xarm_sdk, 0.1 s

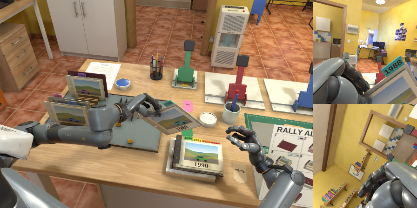R 631 -287 255, -31 91 28, 95 27 17, 13, tips 17 32 124, 25 62 125, 6 62 124, -13 40 67. L 571 -27 280, 46 -64 -62, -89 -31 -33, 0, tips 16 -40 122, 24 -55 125, 6 -56 124, -13 -42 57. Base. Camera 12 -329 870, 66 37 -65, 50 -86 3
right.set_servo_cartesian([630.8, -287.3, 255.3, 30.9, -70.9, -103.4])
right.set_gripper_position(117)
right.move_thumb(17.0, 32.0, 123.6)
right.move_index(24.8, 61.9, 124.9)
right.move_middle(5.6, 61.6, 124.2)
right.move_ring(-13.1, 40.3, 67.2)
left.set_servo_cartesian([570.8, -26.9, 279.5, -151.6, -45.4, -91.6])
left.set_gripper_position(0)
left.move_thumb(16.3, -40.5, 122.4)
left.move_index(24.2, -55.4, 124.5)
left.move_middle(5.6, -55.7, 124.2)
left.move_ring(-13.5, -41.9, 57.1)
base.move(0.0, 0.0, 0.0)

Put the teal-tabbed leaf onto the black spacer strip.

right.set_servo_cartesian([630.7, -287.6, 255.3, 30.9, -70.9, -103.4])
right.set_gripper_position(119)
right.move_thumb(17.0, 31.8, 123.6)
right.move_index(24.9, 62.1, 125.0)
right.move_middle(5.6, 61.2, 124.4)
right.move_ring(-13.3, 40.2, 66.3)
left.set_servo_cartesian([559.1, -71.8, 294.7, -155.8, -47.4, -86.8])
left.move_thumb(20.9, -68.8, 107.5)
left.move_index(22.4, -37.8, 116.2)
left.move_middle(5.6, -41.2, 115.8)
left.move_ring(-13.2, -41.1, 57.5)
base.move(-0.1, 0.0, 0.0)
